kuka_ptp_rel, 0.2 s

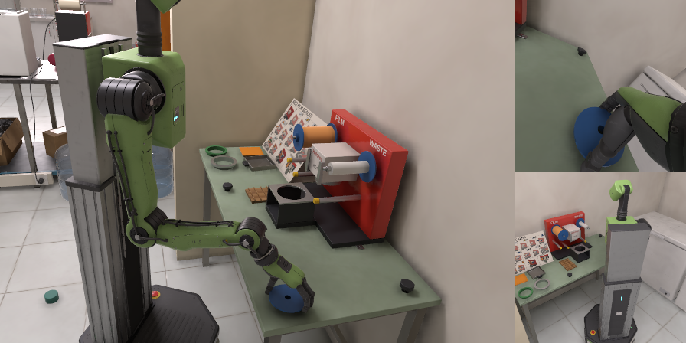R joints 3 3 102 -64 10, 519 -179 23, 7 4 -100, 99 -13 7, 96, tips 15 -12 123, 21 101 126, 4 101 126, -13 98 121. Torso joints 701. Base. Camera 545 -959 775, -16 88 -44, 97 22 8

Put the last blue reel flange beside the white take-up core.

PTP_REL {A1 1.22, A2 0.24, A3 3.70, A4 -4.38, A5 0.08}
GRIP(84.2)
SET_thumb({thumb_x -0.4, thumb_y 1.0, thumb_z 0.7})
SET_ring({ring_x 0.7, ring_y -2.0, ring_z -0.3})
